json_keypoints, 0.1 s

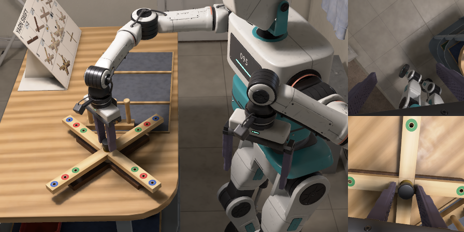R 565 -102 86, 0 0 -100, 35 -94 0, 44. L 310 391 321, 0 0 -100, 67 -74 0, 128. Base. Camera 789 1193 1287, -25 -72 -65, -94 35 -3
{"right": {"points": [565.3, -101.6, 206.2, 553.7, -71.4, 86.2, 576.0, -131.6, 86.1]}, "left": {"points": [309.2, 390.5, 441.1, 359.3, 335.9, 321.2, 259.7, 445.4, 321.0]}, "base": [0.0, 0.0, 0.000]}

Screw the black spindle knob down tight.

{"right": {"points": [565.4, -101.6, 205.7, 557.3, -80.2, 85.7, 572.4, -122.8, 85.6]}, "left": {"points": [309.2, 390.6, 441.1, 359.3, 335.9, 321.2, 259.8, 445.5, 321.0]}, "base": [-0.2, 0.0, 0.000]}
